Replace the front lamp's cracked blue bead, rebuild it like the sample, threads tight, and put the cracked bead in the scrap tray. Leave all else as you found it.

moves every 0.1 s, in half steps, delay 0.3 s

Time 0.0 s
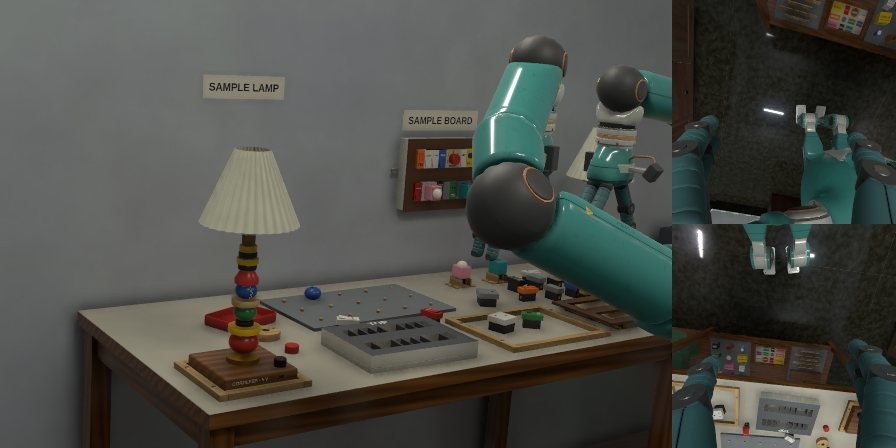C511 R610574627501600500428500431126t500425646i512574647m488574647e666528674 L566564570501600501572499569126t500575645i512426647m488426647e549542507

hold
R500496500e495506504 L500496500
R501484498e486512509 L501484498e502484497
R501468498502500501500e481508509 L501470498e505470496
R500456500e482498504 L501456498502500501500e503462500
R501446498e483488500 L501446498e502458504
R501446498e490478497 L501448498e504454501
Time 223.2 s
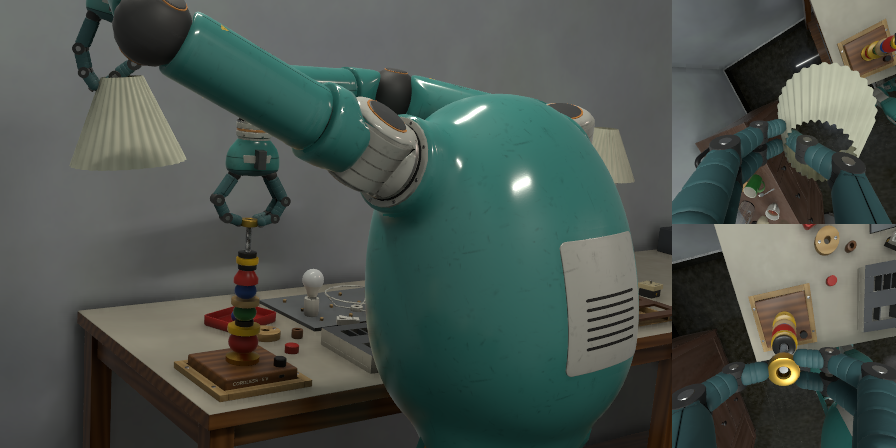C511 R470583655500600500591500542021t500479630i512516630m488518631e528527701 L416523610479598498597521509000t500509645i512494646m488494646e446502549

R500534500i500487493m500486493
R500528500t500514495
R500520500
R500514500
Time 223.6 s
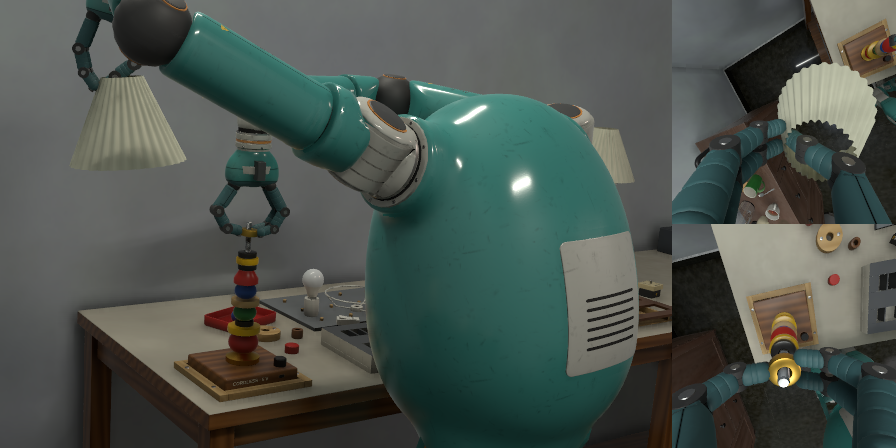C511 R470589655500600500591500542020t500480628i512517630m488518630e528530702 L416523610479598498597521509000t500509645i512494646m488494646e446502549

R500510500500502500500
R500506500500514500500t500513494i500486492m500485491
R500502500500534500500
R502502501499570502500e502492501
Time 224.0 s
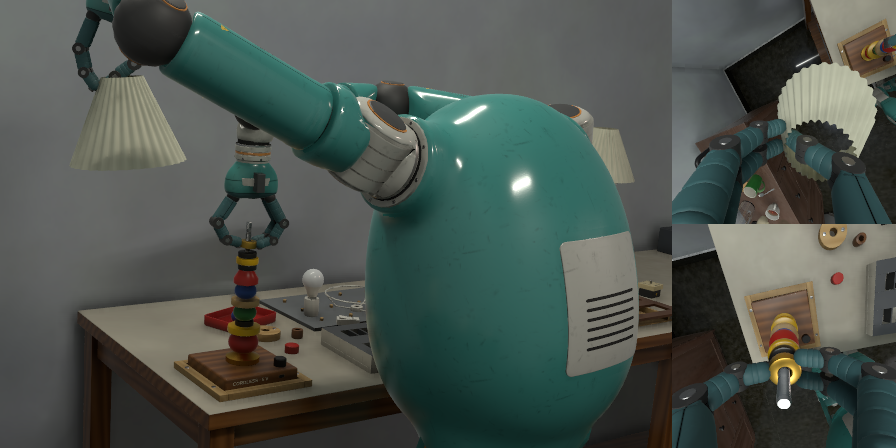C511 R470593655500600500591500542020t500481629i512517631m488518631e527533702 L416523610479598498597521509000t500509645i512494646m488494646e446502549

R502500501499604502500
R503500500500618500500
R503500500498620499500e500492500
R503500500497620500500
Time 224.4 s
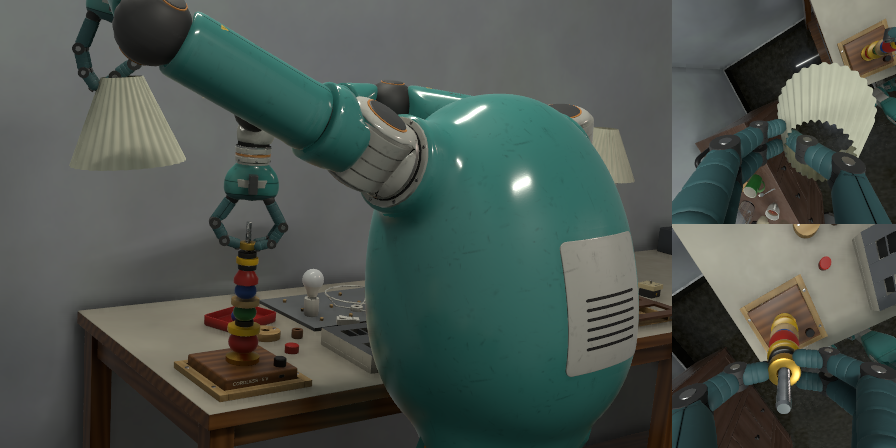C511 R470594655500600500600500505019t500480630i512516630m488517630e527533702 L416523610479598498597521509000t500509645i512494646m488494646e446502549

R503500500499620502500
R503500500500620500500e498490499
R504500498498622499500
R502500497498622499500
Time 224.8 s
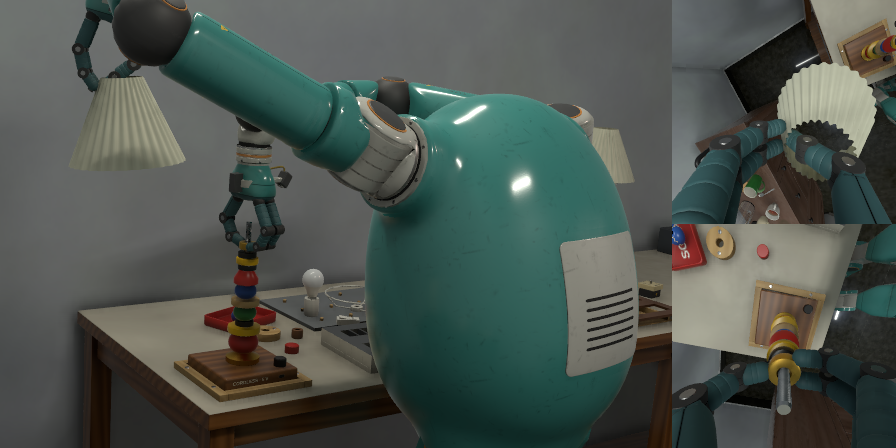C511 R470594655500600500567500425019t500480630i512516630m488517630e528531702 L416523610479598498597521509000t500509645i512494646m488494646e446502549

R502500497498620499500e501488496
R502500497499620502500
R502500497499620502500
R502500497497620500500e500488497
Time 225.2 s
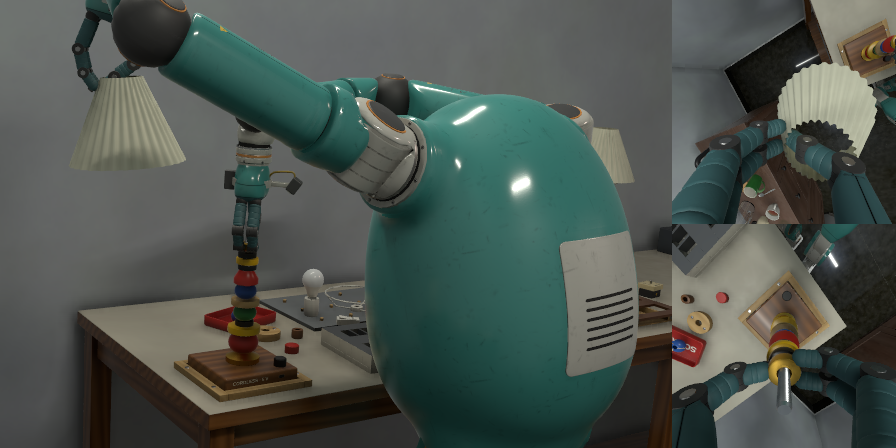C511 R470594655500600500483500401019t500480630i512516630m488517630e527530702 L416523610479598498597521509000t500509645i512494646m488494646e446503549

R501500498498620499500
R501500498498620499500
R502500497499620502500e500486497
R501500498499620502500
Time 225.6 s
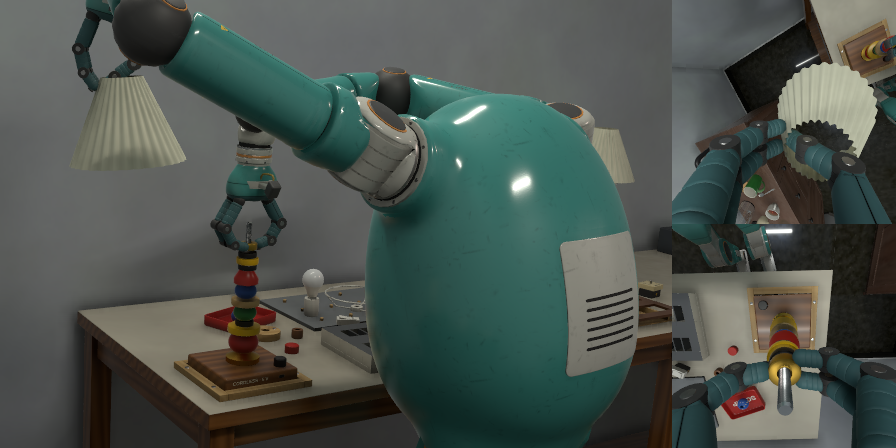C511 R470594655500600500412500452019t500480629i512516630m488517630e528527701 L416523610479598498597521509000t500509645i512494646m488494646e446502549

R501500498500620500500e499482494
R501500498498622499500
R501500498499620502500
R501500498499620502500e502480494
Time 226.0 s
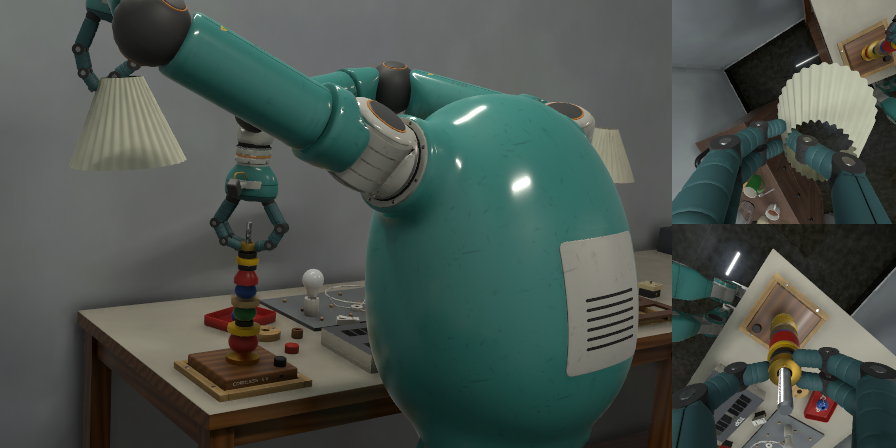C511 R470594655500600500408500538019t500480629i512516630m488517630e528524700 L416523610479598498597521509000t500509645i512494646m488494646e446502549

R501500498500620500500
R501500498498622499500
R503500500499616502500e504480495
R503500500500592500500
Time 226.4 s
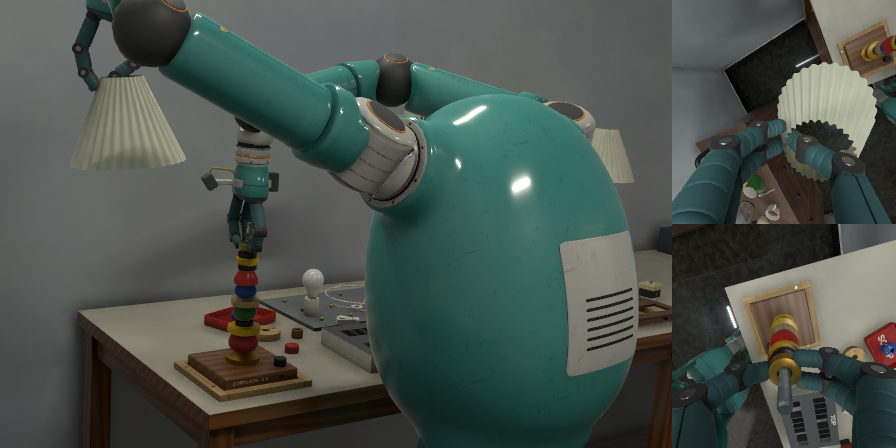C511 R469594655500600500462500592019t500480629i512516630m488517630e528521699 L416523610479598498597521509000t500509645i512494646m488494646e446503549

R503500500500566500500t500511496i500490495m500489495
R501500498500538500500t500504499i500496499m500496499
R501500498500518500500t500499500i500501500m500501500
Rt500498500i500502500m500502500
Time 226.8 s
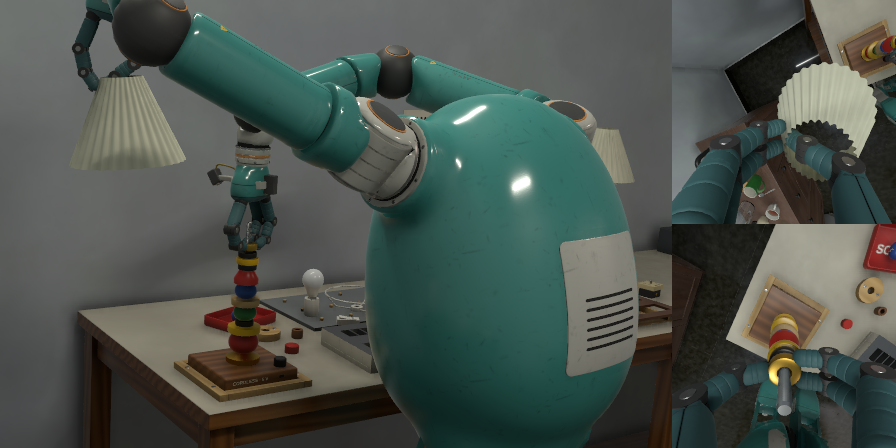C511 R469594655500600500546500589019t500480629i512516630m488517630e528517698 L416523610479598498597521509000t500509645i512494646m488494646e446502549

Rt500497499i500503499m500503499
Rt500496500i500504500m500504500
R501502498500500500500t500493500i500509500m500508500
Rt500496500i500510500m500506500
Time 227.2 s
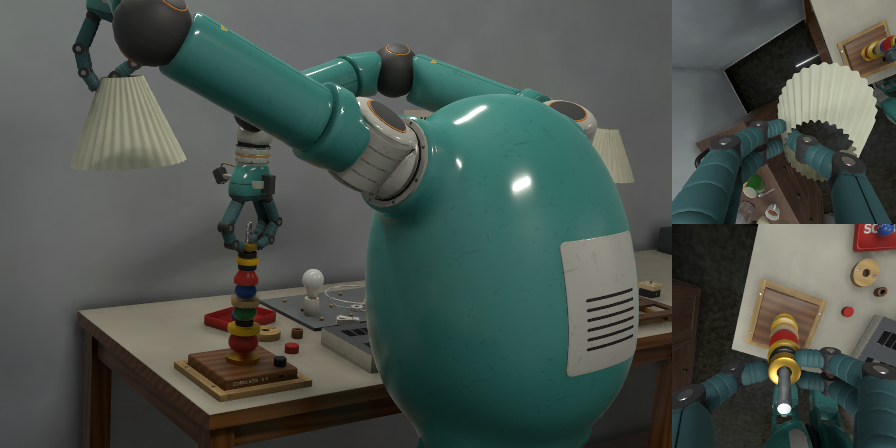C511 R469594655500600500558500582023t500478630i512517631m488519631e528516697 L416523610479598498597521509000t500509645i512494646m488494646e446502549

Ri500506500m500504500
Ri500502500
R500500500500492500500i500499500
R500498500500452500500e500502503
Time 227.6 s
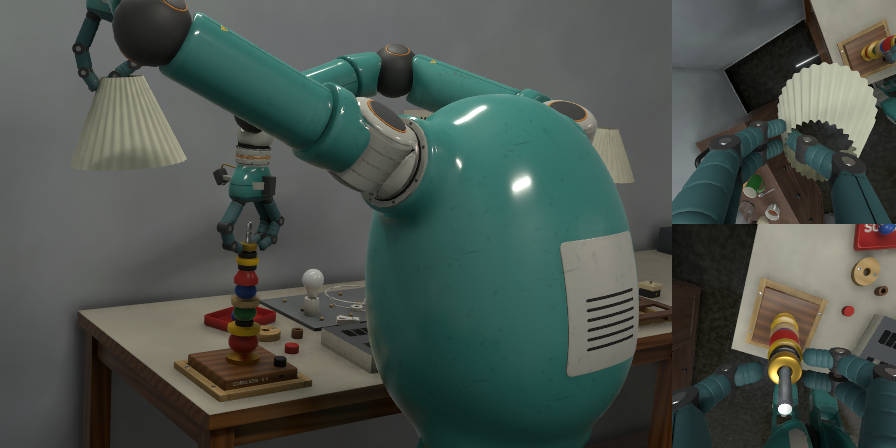C511 R470594655500600500558500582036t500472629i512526631m488525630e528517697 L417523610479598498597521509000t500509645i512494646m488494646e446502549

R500498500500410500500
R500500500500390500500
R500500500500386500500e500516507
R501500498502384501500
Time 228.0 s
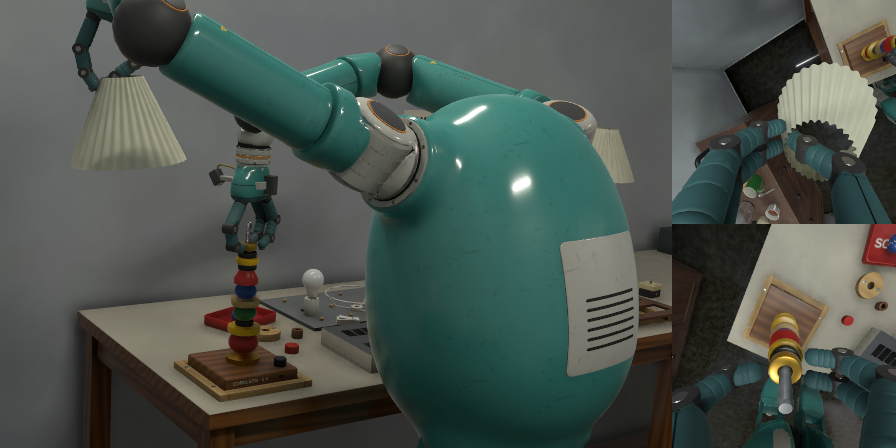C511 R470594655500600500545500589037t500472629i512526631m488526630e528517698 L416523610479598498597521509000t500509645i512494646m488494646e446503549

R500500497502384501500
R501502498501386498500e499516504
R500500500500386500500
R500500500500384500500
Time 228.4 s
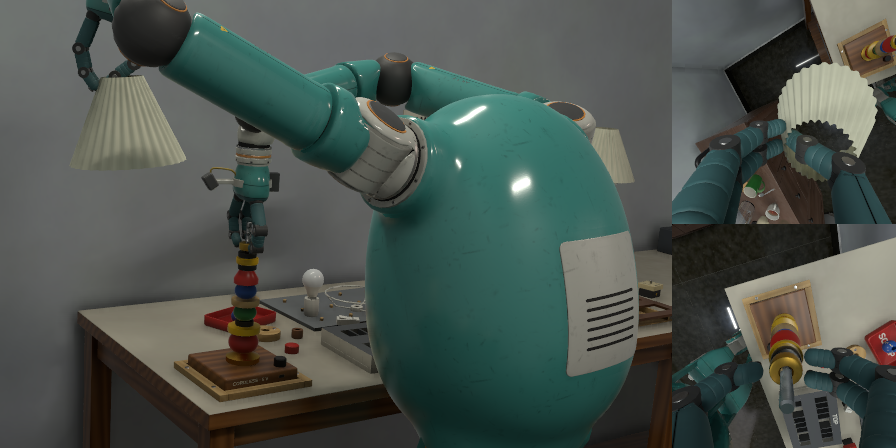C511 R470594654500600500453500588036t500472629i512526631m488526630e528520699 L417523610479598498597521509000t500509645i512494646m488494646e446503549

R502500501500384500500e500512503
R502500501502386501500
R500500500502386501500
R501502498501386498500
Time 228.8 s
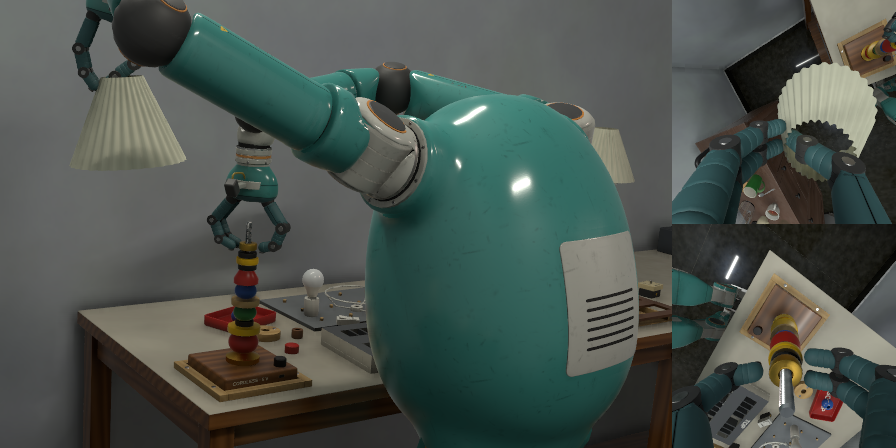C511 R470594654500600500405500533036t500472629i512526631m488526630e527525701 L416523610479598498597521509000t500509645i512494646m488494646e446503549

R502500501501384498500e499508502
R500500503500384500500
R500500503502384501500
R500500500502384501500e499506502
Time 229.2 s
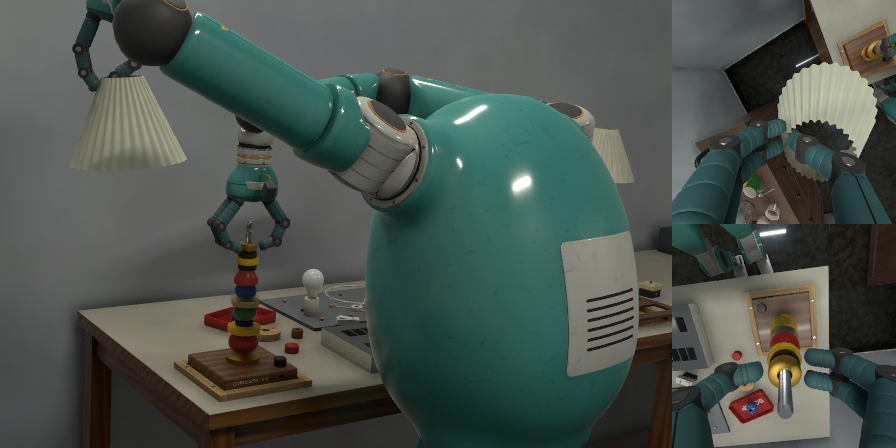C511 R470594654500600500419500441036t500472629i512526631m488526630e528527701 L416523610479598498597521509000t500509645i512494646m488494646e446502549

R500500500500386500500
R499500502501386498500
R499498502502384501500e500506500
R500500500502384501500
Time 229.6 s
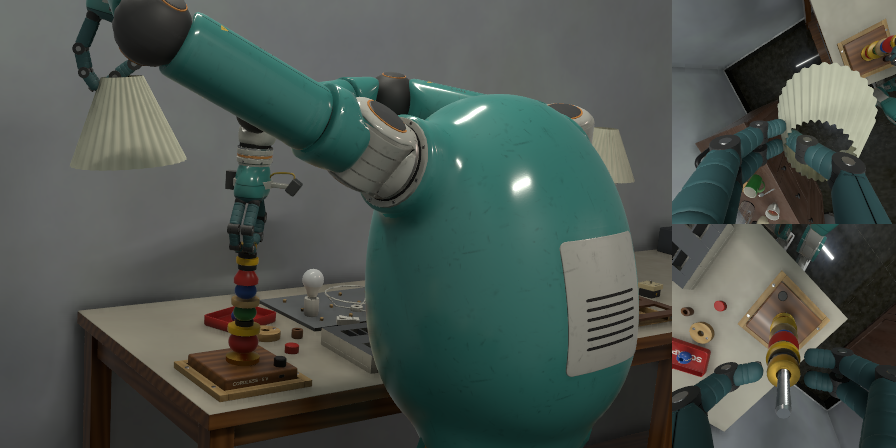C511 R470594655500600500492500400036t500472629i512526631m488526630e528529702 L417523610479598498597521509000t500509645i512494646m488494646e446502549

R499500502500386500500
R497502500501386498500e498506499
R497500500502384501500t500504500i500496500m500496500
R498500499502384501500t500505500i500495500m500495500
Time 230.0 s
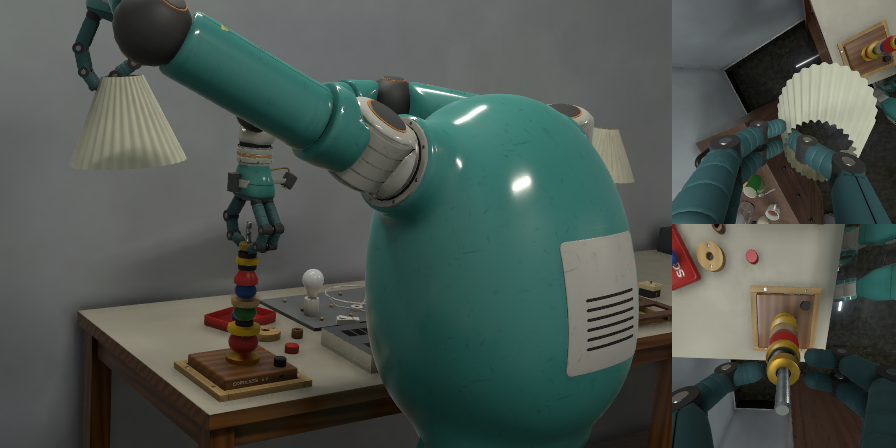C511 R470594655500600500570500429036t500472629i512526631m488526630e528531702 L417523610479598498597521509000t500509645i512494646m488494646e446502548

R500500500501390498500i500495500
R500500500501414498500t500503500i500495500m500495500e500500497
R500500500500442500500t500502500i500495500m500495500
R500498500499470502500t500502500i500495500m500495500
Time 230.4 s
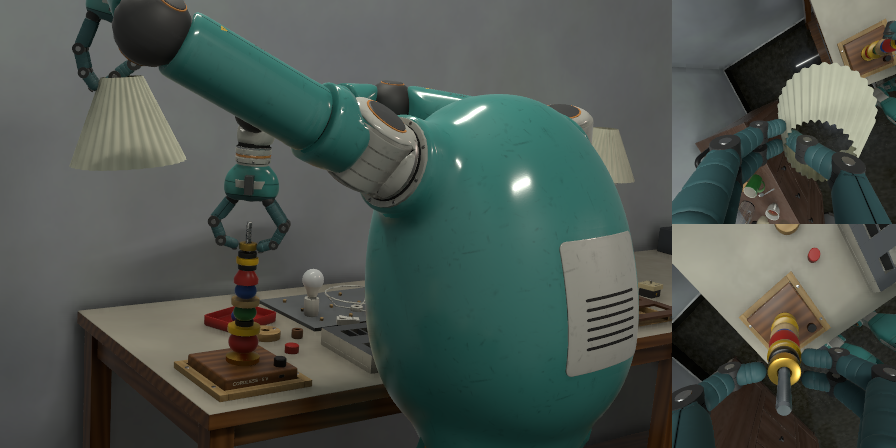C511 R470594655500600500600500507029t500476629i512523630m488523630e527533702 L416523610479598498597521509000t500509645i512494646m488494646e446502549

R500500500t500503500i500495500m500495500
Rt500499500i500499500m500499500
Rt500505497i500496498m500496498
R500500500502508501500t500511493i500492495m500492495
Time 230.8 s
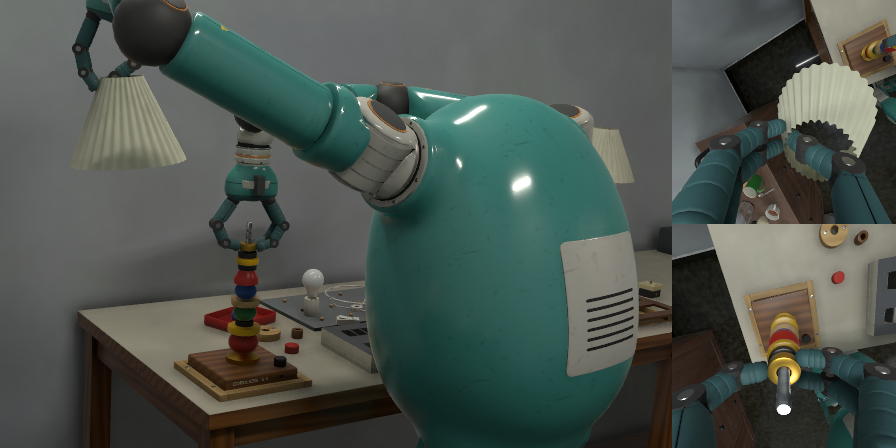C511 R470594655500600499591500542023t500478630i512518631m488518631e527533702 L416523610479598498597521509000t500509645i512494646m488494646e446502549

R500500500500550500500t500515491i500488493m500488493
R500500500500594500500i500489494m500489494
R502498501498616499500t500514493i500488495m500487495e500490497
R503498500498620499500
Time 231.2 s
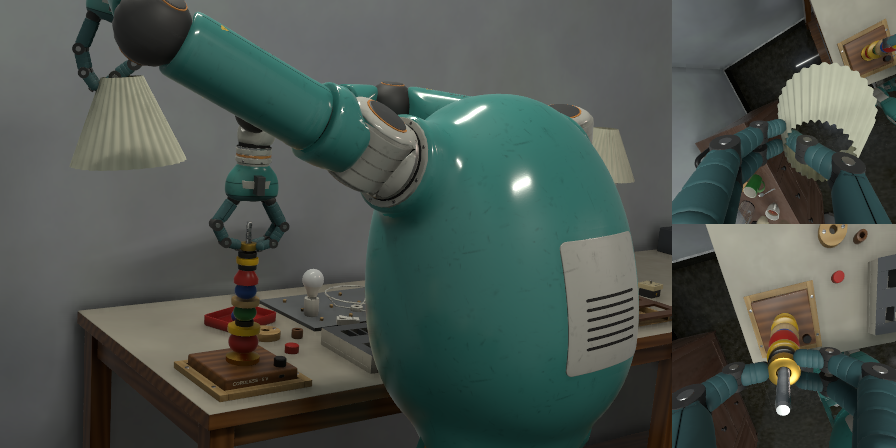C511 R470594655500600500591500540021t500479629i512516630m488517630e527533702 L417523610479598498597521509000t500509645i512494646m488494646e446502549

R503498500500620500500
R503500500500620500500m500488494e500490500
R503500500500622500500
R502500497498622499500
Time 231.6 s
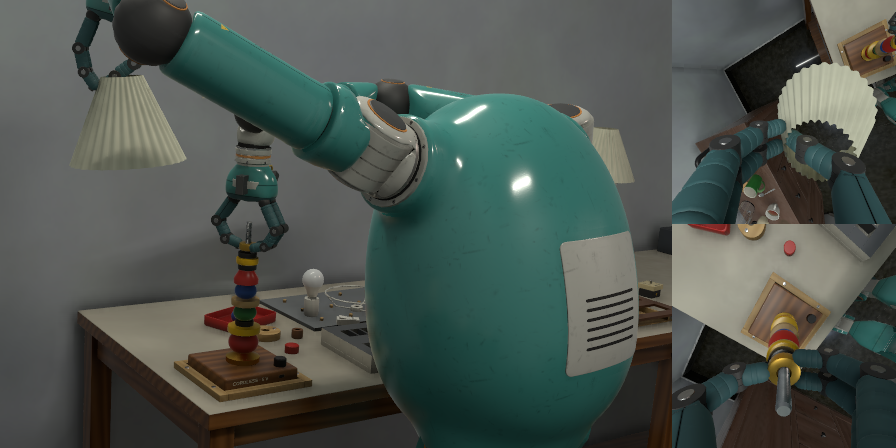C511 R470594655500600500589500454019t500480629i512515630m488516630e528532702 L416523610479598498597521509000t500509645i512494646m488494646e446502548

R502500497499620502500e500490500
R502500497499620502500
R502500497498620499500
R502500497498620499500e501486496
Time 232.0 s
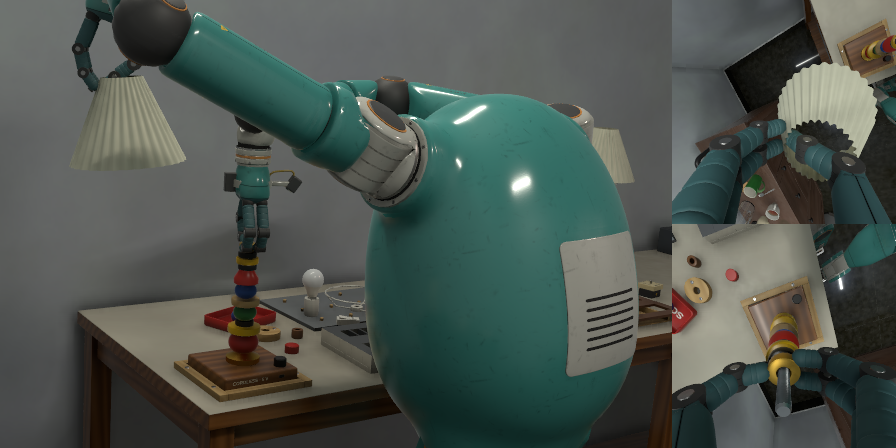C511 R470594655500600500519500402019t500480629i512515630m488516630e527531702 L416523610479598498597521509000t500509645i512494646m488494646e446502549

R502500497500620500500
R501500496500620500500
R501500496497620500500e500488497
R501500496497620500500
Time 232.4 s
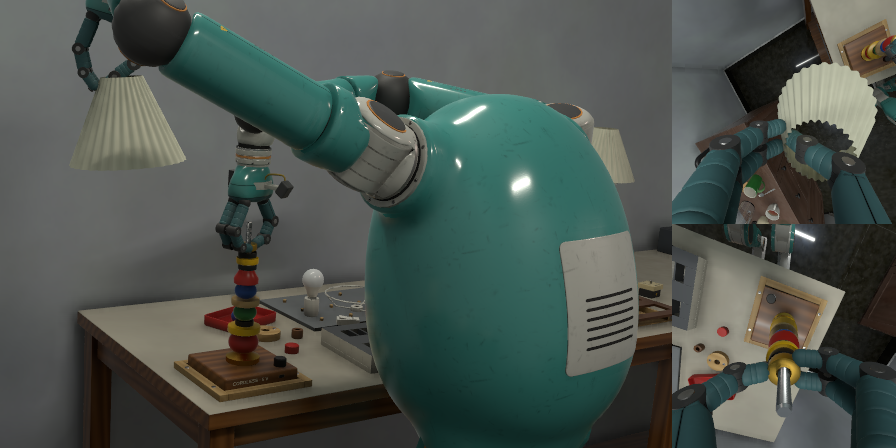C511 R470594655500600500435500424019t500480629i512515630m488516630e527528701 L416523610479598498597521509000t500509645i512494646m488494646e446502549

R501500496500620500500
R501500496500620500500e499484494
R500500497499620502500
R500500497497620500500
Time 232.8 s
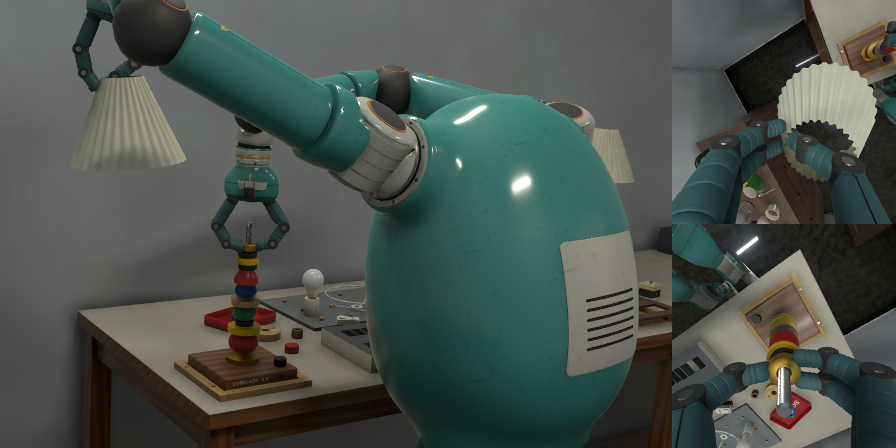C511 R470594655500600500400500492019t500480629i512515630m488516630e528526701 L416523610479598498597521509000t500509645i512494646m488494646e446502549

R500500497498620499500e500482493
R500500497500622500500
R500500497500620500500
R500500497499618502500e503480492
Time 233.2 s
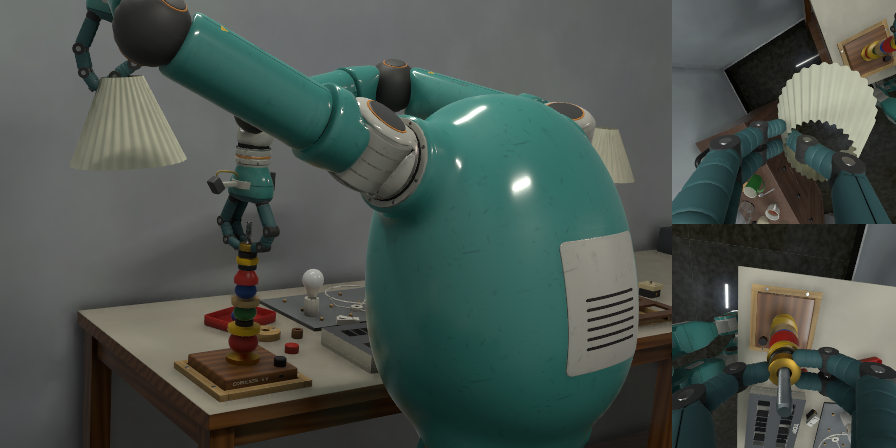C511 R470594655500600500431500573019t500480629i512515630m488516630e528523700 L417523610479598498597521509000t500509645i512494646m488494646e446503549

R500500500499608502500
R500500500500592500500t500511495i500491495m500490495
R500500500498560499500t500504499i500497499m500496499
R500500500500526500500t500499500i500501500m500501500
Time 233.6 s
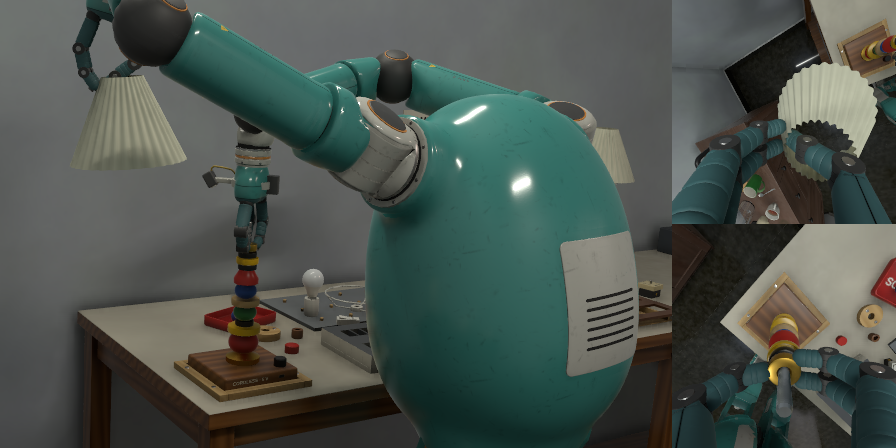C511 R470594655500600500523500597019t500480629i512516630m488516630e528519698 L417523610479598498597521509000t500509645i512494646m488494646e446502549

R501500498500508500500t500498500i500502500m500502500
Rt500497499i500503499m500503499
Rt500496500i500504500m500504500
Rt500493500i500509500m500508500
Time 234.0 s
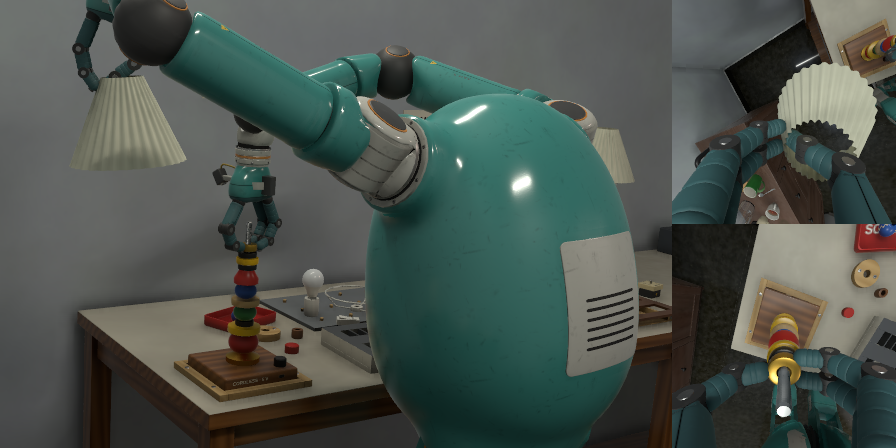C511 R470594655500600500557500582022t500478629i512517631m488518631e528517698 L417523610479598498597521509000t500509645i512494646m488494646e446502549

R500500500t500496500i500509500
Ri500505500m500504500
hold
Rt500501501
